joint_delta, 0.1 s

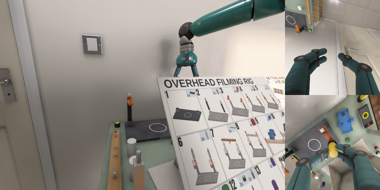R joints 86 112 -75 92 -73 88 -26, 372 -574 226, -4 -2 -100, -89 -45 4, 14, tips 0 -16 144, 12 15 146, -12 14 146. L joints 149 -11 96 49 103 109 64, 576 -2 532, 38 -18 -91, 42 91 0, 28, tips 0 23 145, 12 -22 147, -12 -22 147. Torso joints 450. Base. Head -46 11. Camera 170 -67 268, 69 -71 -18, -72 -70 0

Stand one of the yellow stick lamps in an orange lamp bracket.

R495500497503500491501487t500510496i500492497m500493498 L500500500500500500500499t500500500i500500500m500500500 B500500500 E501500
